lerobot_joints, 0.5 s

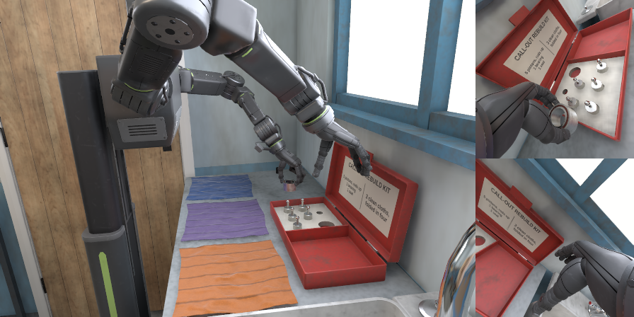R joints -33 120 18 124 61 -41 71, 485 -297 284, 0 0 -100, 100 0 0, 81, tips 13 -10 103, 18 89 104, 3 90 105, -11 90 102, -24 88 86. L joints 84 43 -118 111 35 -37 64, 483 101 112, 0 0 -100, -82 57 0, 41, tips 13 -9 105, 20 -63 105, 5 -63 105, -9 -35 47, -18 -34 43. Torso joints 816. Base. Camera 218 -917 514, 8 96 -28, 99 -10 -5
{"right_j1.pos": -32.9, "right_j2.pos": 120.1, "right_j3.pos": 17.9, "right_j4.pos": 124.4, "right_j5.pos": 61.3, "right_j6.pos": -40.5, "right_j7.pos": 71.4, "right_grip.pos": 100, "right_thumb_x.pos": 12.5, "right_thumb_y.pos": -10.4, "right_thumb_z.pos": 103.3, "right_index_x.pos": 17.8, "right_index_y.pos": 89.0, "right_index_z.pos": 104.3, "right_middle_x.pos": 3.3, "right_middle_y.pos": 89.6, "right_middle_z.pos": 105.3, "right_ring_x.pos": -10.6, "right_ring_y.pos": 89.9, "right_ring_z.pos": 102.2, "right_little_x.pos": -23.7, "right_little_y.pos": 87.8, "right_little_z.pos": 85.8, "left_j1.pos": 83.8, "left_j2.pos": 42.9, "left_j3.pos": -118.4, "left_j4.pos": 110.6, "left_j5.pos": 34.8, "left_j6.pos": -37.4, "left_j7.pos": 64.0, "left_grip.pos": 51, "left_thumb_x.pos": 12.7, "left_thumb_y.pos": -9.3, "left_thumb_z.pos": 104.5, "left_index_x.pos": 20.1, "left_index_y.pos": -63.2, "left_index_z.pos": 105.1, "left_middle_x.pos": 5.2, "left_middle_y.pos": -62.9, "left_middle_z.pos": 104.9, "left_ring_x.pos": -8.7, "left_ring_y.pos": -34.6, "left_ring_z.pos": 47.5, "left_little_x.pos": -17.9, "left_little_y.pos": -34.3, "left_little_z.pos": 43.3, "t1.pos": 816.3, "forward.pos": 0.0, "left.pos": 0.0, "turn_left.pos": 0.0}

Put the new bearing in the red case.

{"right_j1.pos": -33.1, "right_j2.pos": 120.0, "right_j3.pos": 17.9, "right_j4.pos": 124.5, "right_j5.pos": 61.0, "right_j6.pos": -40.5, "right_j7.pos": 71.5, "right_grip.pos": 100, "right_thumb_x.pos": 12.5, "right_thumb_y.pos": -10.3, "right_thumb_z.pos": 103.3, "right_index_x.pos": 17.8, "right_index_y.pos": 89.0, "right_index_z.pos": 104.3, "right_middle_x.pos": 3.3, "right_middle_y.pos": 89.6, "right_middle_z.pos": 105.3, "right_ring_x.pos": -10.6, "right_ring_y.pos": 89.9, "right_ring_z.pos": 102.2, "right_little_x.pos": -23.7, "right_little_y.pos": 87.8, "right_little_z.pos": 85.8, "left_j1.pos": 82.4, "left_j2.pos": 22.5, "left_j3.pos": -114.5, "left_j4.pos": 93.2, "left_j5.pos": 43.0, "left_j6.pos": -39.3, "left_j7.pos": 64.1, "left_grip.pos": 33, "left_thumb_x.pos": 14.6, "left_thumb_y.pos": -33.8, "left_thumb_z.pos": 100.0, "left_index_x.pos": 18.7, "left_index_y.pos": -50.6, "left_index_z.pos": 102.2, "left_middle_x.pos": 4.9, "left_middle_y.pos": -50.2, "left_middle_z.pos": 100.9, "left_ring_x.pos": -8.8, "left_ring_y.pos": -34.8, "left_ring_z.pos": 47.2, "left_little_x.pos": -17.6, "left_little_y.pos": -34.3, "left_little_z.pos": 43.3, "t1.pos": 817.5, "forward.pos": 0.0, "left.pos": 0.0, "turn_left.pos": 0.0}
